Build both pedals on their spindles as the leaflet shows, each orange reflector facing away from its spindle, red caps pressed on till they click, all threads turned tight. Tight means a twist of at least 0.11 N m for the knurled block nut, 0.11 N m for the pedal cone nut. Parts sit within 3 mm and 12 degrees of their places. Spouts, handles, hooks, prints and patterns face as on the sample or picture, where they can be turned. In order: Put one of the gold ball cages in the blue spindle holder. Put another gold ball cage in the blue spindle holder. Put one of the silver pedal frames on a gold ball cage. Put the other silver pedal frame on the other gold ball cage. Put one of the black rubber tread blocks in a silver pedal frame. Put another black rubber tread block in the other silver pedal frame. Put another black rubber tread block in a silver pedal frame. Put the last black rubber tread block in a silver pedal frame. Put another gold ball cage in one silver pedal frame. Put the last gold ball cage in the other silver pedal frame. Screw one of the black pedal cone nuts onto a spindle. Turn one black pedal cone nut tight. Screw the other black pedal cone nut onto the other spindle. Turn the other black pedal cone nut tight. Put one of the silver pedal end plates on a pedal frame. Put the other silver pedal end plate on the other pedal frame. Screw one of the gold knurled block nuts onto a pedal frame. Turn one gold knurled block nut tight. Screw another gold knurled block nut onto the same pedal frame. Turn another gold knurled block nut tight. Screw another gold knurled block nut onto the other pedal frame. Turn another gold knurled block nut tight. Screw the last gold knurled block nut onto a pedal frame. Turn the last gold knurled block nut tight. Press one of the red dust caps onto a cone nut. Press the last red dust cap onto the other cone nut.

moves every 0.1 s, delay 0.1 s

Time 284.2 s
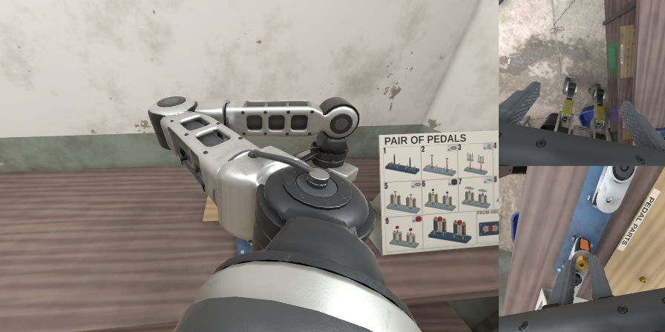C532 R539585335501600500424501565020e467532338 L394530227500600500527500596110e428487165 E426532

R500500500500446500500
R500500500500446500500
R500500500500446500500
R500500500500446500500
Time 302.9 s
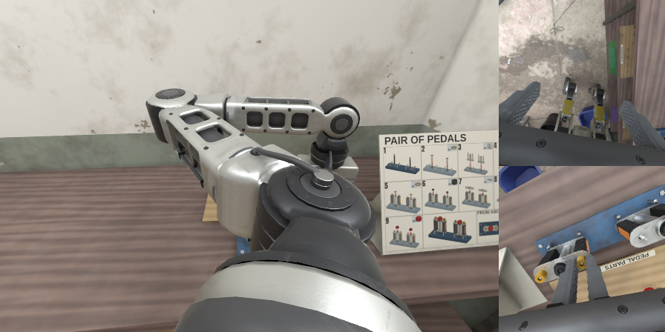C532 R539585335500600500402500520014e466530338 L394530227500600500527500596110e428487165 E426532

R500500499500550500500
R500500499500531501500
R500500500500511500500e502506501
R500500500
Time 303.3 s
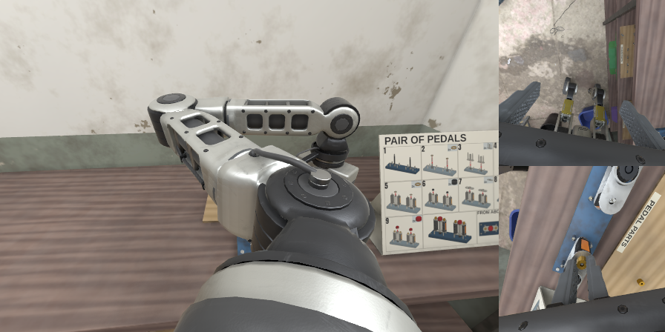C532 R539585335500600500435500576014e467532338 L394530227500600500527500596110e428487165 E426532

hold
R500500500500500500510
R500500500500500500506
hold
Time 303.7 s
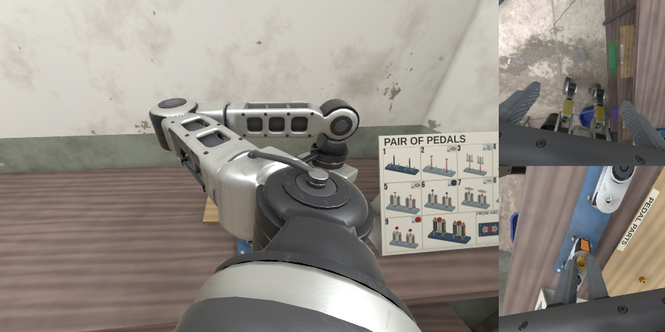C532 R539585335500600500436500577022e467534338 L394530227500600500527500596110e428487165 E426532

hold
hold
hold
R501491503500493500500
R501484506500485500500
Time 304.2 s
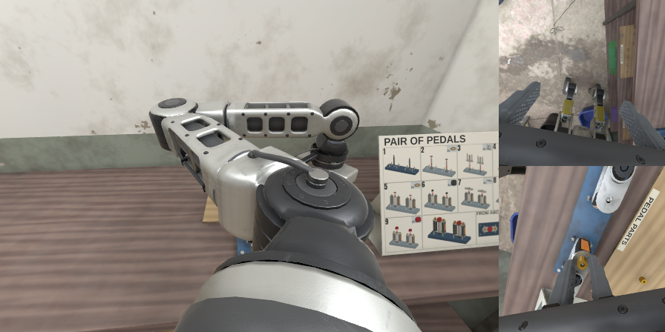C532 R539585335500600500436500577020e467534338 L393530227500600500527500596110e428487165 E426532

R501488509500477500500
R502495511500471500500
R502500513500469500500
R502502513500469500500
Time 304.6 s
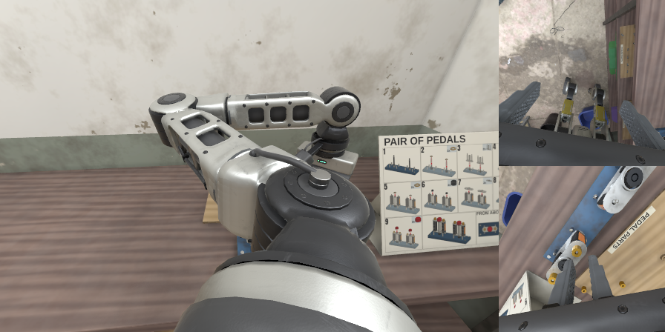C532 R539581340500600500412500547020e468531339 L393530227500600500527500596110e428487165 E426532

R502504513500469500500
R502504513500468500500
R502504512500468500500
R501505512500469500500
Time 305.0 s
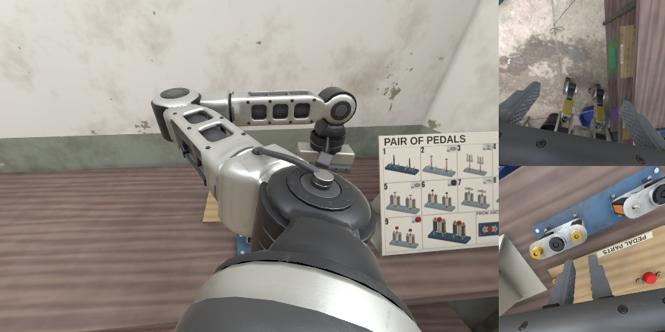C532 R540582345500600500400500506020e468530339 L394530227500600500527500596110e428487165 E426532

R501506513500469500500
R502506513500469500503
R502506513500469500500
R502505513501468499500
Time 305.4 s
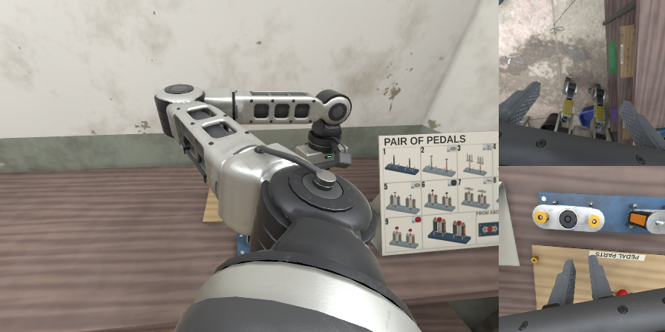C532 R541584350500600499409499459022e470528340 L394530227500600500527500596110e428487165 E426532

R502506512501468500500
R502506512500469500500
R502506513500469500500
R502506513500469500500
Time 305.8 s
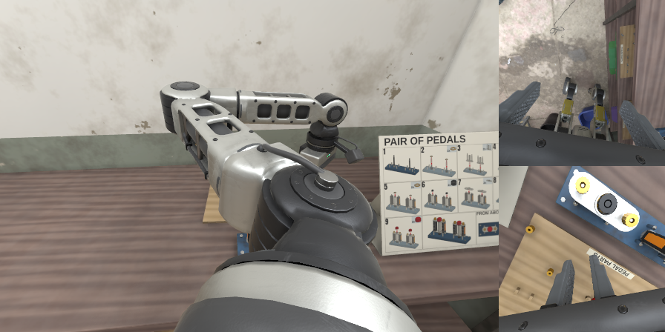C532 R542587357500600500443500418023e472527342 L394530227500600500527500596110e428487165 E426532

R502507512500469500500
R502507512500469500500
R501506513500468500500
R502506513501468500500
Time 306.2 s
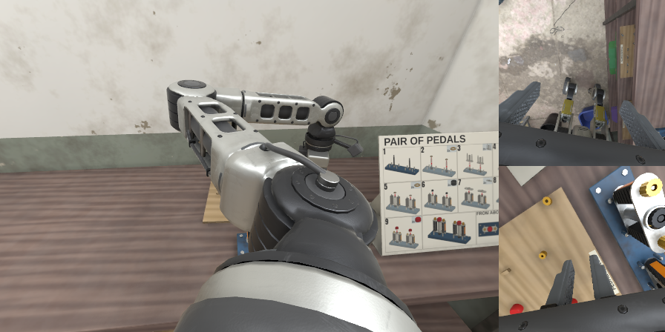C532 R543590362500600500482499402023e474527343 L393530227500600500527500596110e428487165 E426532

R502506512501469500500
R502507512500469500500
R502507513500469499500
R502507513500469499500
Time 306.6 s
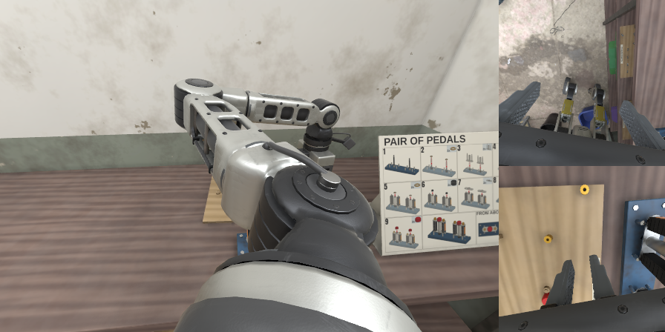C532 R543593367500600500530500405023e476527344 L393530227500600500527500596110e428487165 E426532

R502507513500469500500
R502507512500469500503
R502507512500468500500e505505503
R501508513501468500500
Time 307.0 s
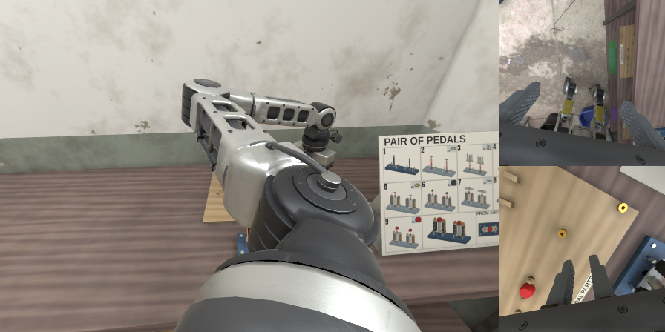C532 R544596374500600499575499434026e480528346 L394530227500600500527500596110e428487165 E426532

R502509513501469500500
R502509513500469500500
R502510512500469500500
R502511512500470500500
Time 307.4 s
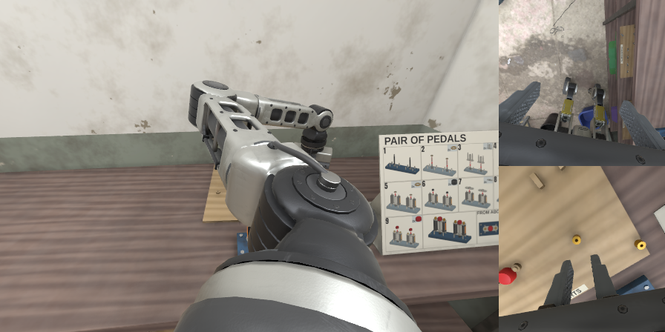C532 R545599379500600500596500471026e482528347 L394530227500600500527500596110e428487165 E426532

R501512509500476500500
R501512506500484500500
R501507504500492500500
hold
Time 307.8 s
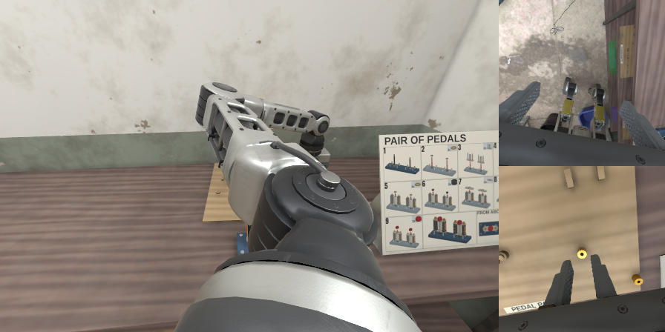C532 R546605383500600500600500507026e485529349 L393530227500600500527500596110e428487165 E426532

hold
hold
R500509500
R500517500
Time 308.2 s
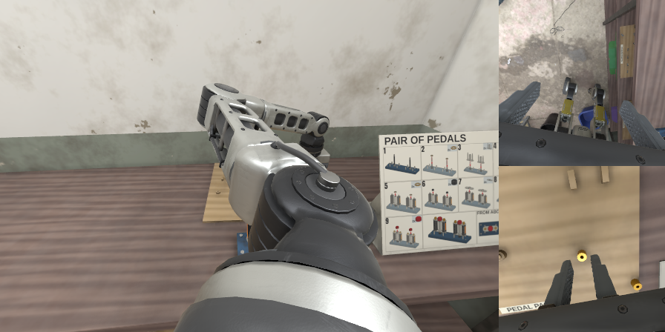C532 R546606383500600500600500509026e486530349 L393530227500600500527500596110e428487165 E426532

R500516500
R500511499
R500505499
hold
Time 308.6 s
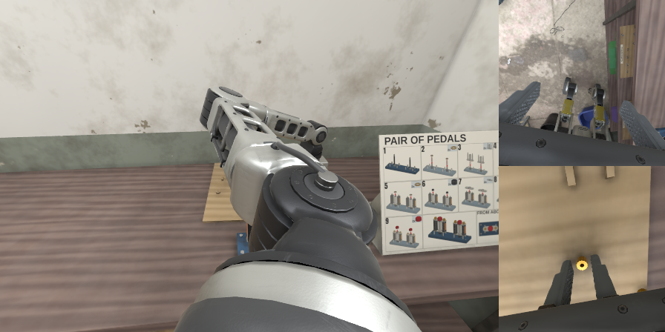C532 R546612383500600500600500509026e487531350 L393530227500600500527500596110e428487165 E426532

hold
R500500500500500500482
hold
hold
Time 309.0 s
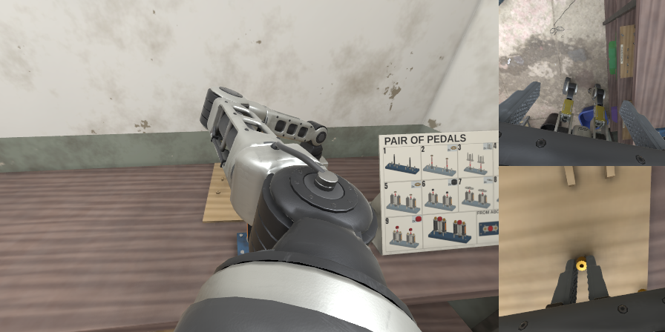C532 R546612383500600500600500509014e487531350 L393530227500600500527500596110e428487165 E426532

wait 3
R500484497500499500500
R500469492500498500500
R500464480500496500500
R501465468500494500500
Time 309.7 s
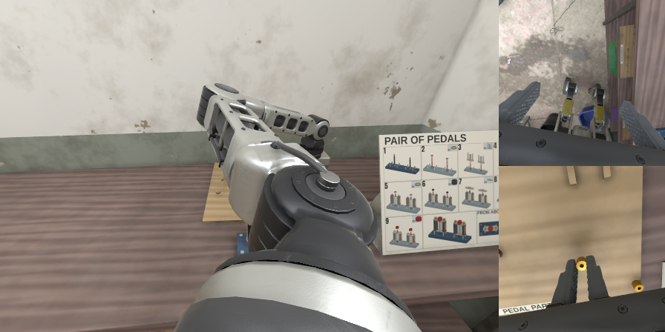C532 R546603380500600500599500511014e483527347 L393530227500600500527500596110e428487165 E426532

R502469461500492500500
R504473457500491500500
R507477456499491500500e494493495
R509478455499491500500e500495498
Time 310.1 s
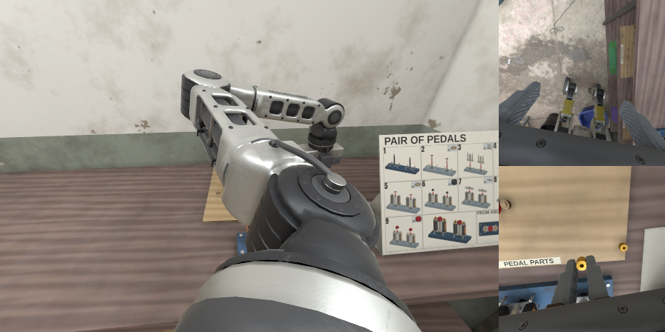C532 R547590363501600501597499523014e478522344 L393530227500600500527500596110e428487165 E426532

R511479455499491500500e503494500
R513479456499491500500e509495503
R515480457499491501500
R517480458499490500500
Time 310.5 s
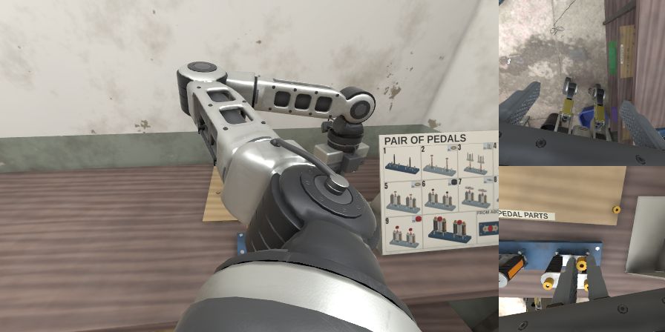C532 R552581345500600501594499534014e480520344 L394530227500600500527500596110e428487165 E426532

R518481459499490500500
R519484461500491500500
R520489464500492500500
R520494467499492500500
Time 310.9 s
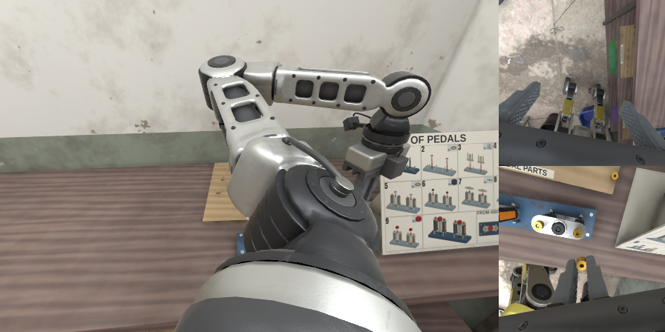C532 R559573327500600501588500547014e491518348 L394530227500600500527500596110e428487165 E426532

R515503476499494500500
R510511485499496500500
R505509493
hold
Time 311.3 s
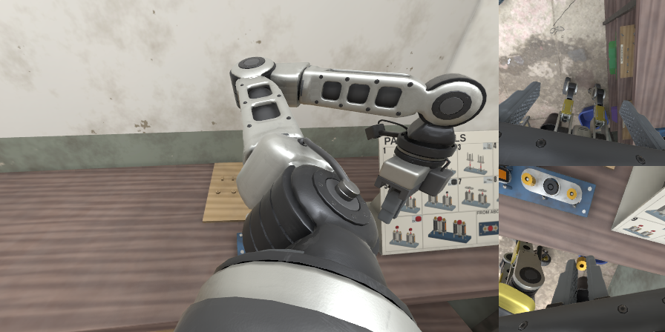C532 R566574316499600500583501556014e504519352 L393530227500600500527500596110e428487165 E426532

hold
hold
B500500503
B500500512
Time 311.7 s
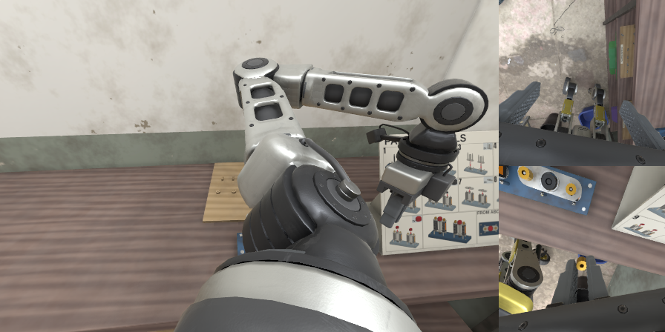C532 R566574316500600500583500556014e504519352 L394530227500600500527500596110e428487164 E426532

B500500525
R499500500 L500500499 B500500538
B500500549
L500500499 B500500558
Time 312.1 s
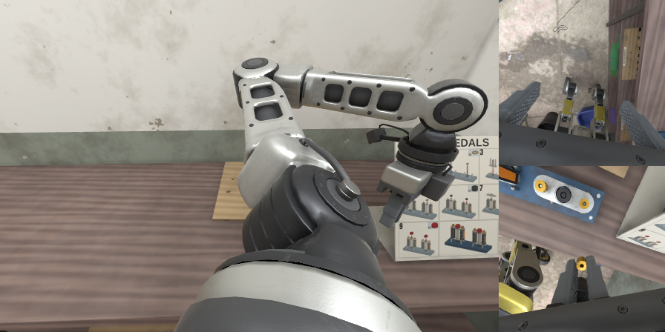C531 R563573319500600500581500559014e496517352 L393528224500600500523500597110e431485161 E426532

B500500566
R499500500 B500500571
B500500573
L500500499 B500500573
